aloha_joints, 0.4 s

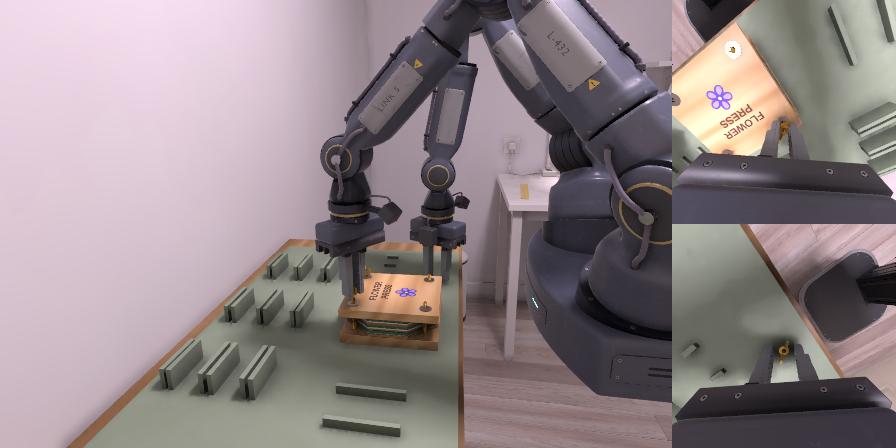R joints -21 44 -28 129 -4 11 -57, 338 -203 849, 0 0 -100, -87 50 0, 29. L joints -45 54 -37 97 15 43 -30, 466 59 925, 0 0 -100, 61 79 0, 12. Torso joints 573. Base. Camera 299 776 1252, 25 -93 -28, -97 -24 -5
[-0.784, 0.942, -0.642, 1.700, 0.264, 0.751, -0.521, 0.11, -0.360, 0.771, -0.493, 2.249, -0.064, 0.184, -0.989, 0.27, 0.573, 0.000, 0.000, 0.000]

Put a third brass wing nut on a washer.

[-0.762, 0.971, -0.624, 1.703, 0.272, 0.714, -0.529, 0.00, -0.339, 0.804, -0.478, 2.243, -0.064, 0.155, -0.990, 0.27, 0.573, 0.000, 0.000, 0.000]
